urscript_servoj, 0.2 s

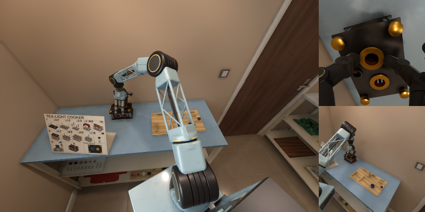R joints 17 57 39 79 -38 58 -109, 853 84 1001, 0 0 -100, -76 65 0, 41, tips 0 -33 176, 30 95 176, 0 31 178, -30 106 172. Torso joints 605. Base. Camera 13 165 1759, 63 -33 -70, -46 -89 0
servoj([0.2904, 0.9877, 0.6837, 1.3734, -0.6711, 1.0160, -1.9063])
rq_move(186)
set_thumb([0.000, -0.033, 0.176])
set_index([0.030, 0.095, 0.176])
set_middle([0.000, 0.031, 0.178])
set_ring([-0.030, 0.106, 0.172])
set_torso([0.605])
set_base([0.000, 0.000, 0.0000])

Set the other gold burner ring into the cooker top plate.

servoj([0.2902, 0.9893, 0.6830, 1.3731, -0.6717, 1.0144, -1.9063])
rq_move(210)
set_thumb([0.000, -0.021, 0.173])
set_middle([0.000, 0.014, 0.173])
set_ring([-0.030, 0.108, 0.170])
set_base([0.000, 0.000, -0.0003])
